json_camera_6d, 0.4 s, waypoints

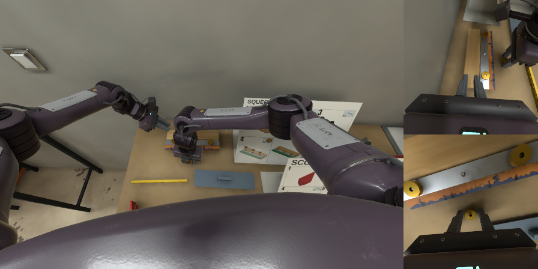R -55 116 774, 0 50 87, 98 18 -10, 38. L -156 -35 777, 64 39 66, -1 87 -50, 13. Base. Head -8 60. Camera 1583, 0 -50 -87
{"right": {"position": [-0.055, 0.116, 0.774], "rotation": [0.201, -0.850, 0.487, 0.980, 0.175, -0.097], "gripper": 0.038}, "left": {"position": [-0.156, -0.035, 0.777], "rotation": [0.766, -0.313, -0.561, -0.009, 0.868, -0.496], "gripper": 0.013}, "base": [0.000, 0.000, 0.000], "head": [-0.142, 1.048]}

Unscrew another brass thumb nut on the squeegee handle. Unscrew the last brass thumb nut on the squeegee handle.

{"right": {"position": [-0.053, 0.097, 0.743], "rotation": [0.235, -0.844, 0.483, 0.972, 0.205, -0.114], "gripper": 0.038}, "left": {"position": [-0.156, -0.035, 0.777], "rotation": [0.766, -0.312, -0.562, -0.009, 0.869, -0.496], "gripper": 0.013}, "base": [0.000, 0.000, 0.000], "head": [-0.144, 1.047]}
